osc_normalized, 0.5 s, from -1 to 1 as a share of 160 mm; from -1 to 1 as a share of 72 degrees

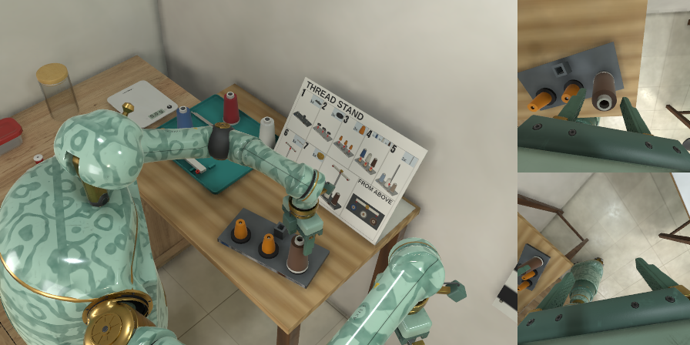R 530 -355 325, 0 0 -100, 0 -100 0, 110. L 505 16 127, 0 0 -100, 19 -98 0, 62. Base. Camera 168 -726 1236, 20 65 -73, 96 -29 0

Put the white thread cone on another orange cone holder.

[0.000, 0.000, 0.000, 0.000, 0.000, 0.000, -1.00, 0.078, 0.495, 0.260, 0.000, 0.000, 0.000, -0.13, 0.000, 0.000, 0.000]
